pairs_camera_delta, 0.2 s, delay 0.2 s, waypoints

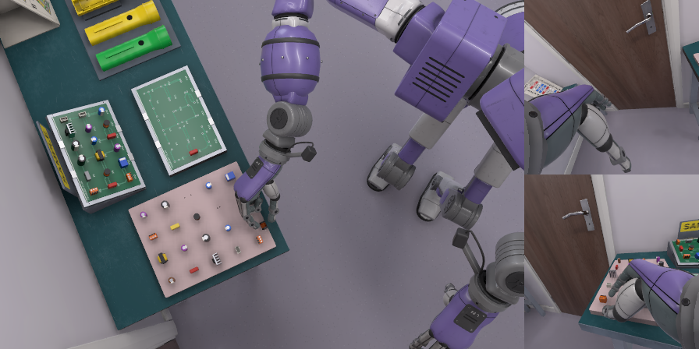R 2 95 1224, 20 80 56, -91 36 -20, 10, tips 15 29 124, 15 64 125, 6 43 75, -10 40 66. L 292 245 1004, -2 21 98, 53 -83 18, 96, tips 15 12 123, 21 -106 124, 4 -106 125, -13 -107 122. Base. Camera 2048, 2 -21 -98

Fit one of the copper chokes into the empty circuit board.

R: position x=+0 y=+2 z=+7 rotation rx=-0.6 ry=+0.1 rz=-0.1 grip=+1 thumb thumb_x=+0 thumb_y=+1 thumb_z=-1 index index_x=-1 index_y=+0 index_z=+0 middle middle_x=+0 middle_y=+0 middle_z=+0 ring ring_x=+0 ring_y=+0 ring_z=+0 | base forward=+0 left=+0 turn_left=+0.0
